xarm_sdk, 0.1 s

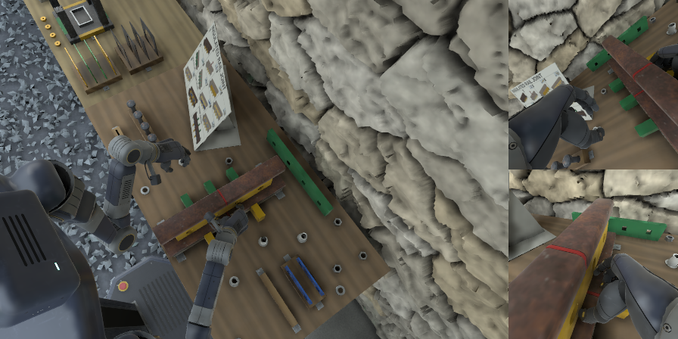R 463 65 64, -1 58 -82, 100 0 -1, 47, tips 14 4 124, 15 90 125, 6 43 75, -10 40 66, -22 39 60. L 382 252 223, 0 0 -100, -100 0 0, 32, tips 15 -23 124, 23 -70 125, 7 -71 125, -10 -40 66, -21 -39 59. Base. Camera 273 -241 1286, 27 30 -91, 83 -56 7
right.set_servo_cartesian([462.9, 65.2, 64.3, -179.4, -35.1, 89.5])
right.set_gripper_position(417)
right.move_thumb(13.9, 4.3, 124.4)
right.move_index(14.7, 89.5, 125.1)
right.move_middle(6.2, 43.4, 74.8)
right.move_ring(-9.9, 40.4, 66.1)
right.move_little(-21.6, 39.0, 60.0)
left.set_servo_cartesian([381.6, 252.1, 223.3, -179.8, -0.3, -90.1])
left.set_gripper_position(285)
left.move_thumb(15.2, -23.1, 124.4)
left.move_index(23.4, -69.7, 124.9)
left.move_middle(6.6, -70.7, 125.5)
left.move_ring(-9.7, -40.5, 65.8)
left.move_little(-20.9, -39.4, 59.4)
base.move(0.0, 0.0, 0.0)

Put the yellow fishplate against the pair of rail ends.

right.set_servo_cartesian([461.8, 58.0, 66.7, -179.5, -35.3, 89.7])
right.set_gripper_position(309)
right.move_thumb(14.9, 14.3, 124.4)
right.move_index(14.7, 76.5, 125.1)
right.move_middle(6.0, 43.7, 74.4)
right.move_ring(-10.1, 39.9, 65.7)
right.move_little(-21.0, 39.0, 59.8)
left.set_servo_cartesian([381.7, 252.3, 223.3, -179.8, -0.3, -90.1])
left.set_gripper_position(288)
left.move_thumb(14.5, -22.4, 124.4)
left.move_index(23.4, -69.8, 124.9)
left.move_middle(7.3, -70.8, 125.4)
left.move_little(-21.5, -39.5, 59.0)
base.move(-0.1, -0.1, 0.0)
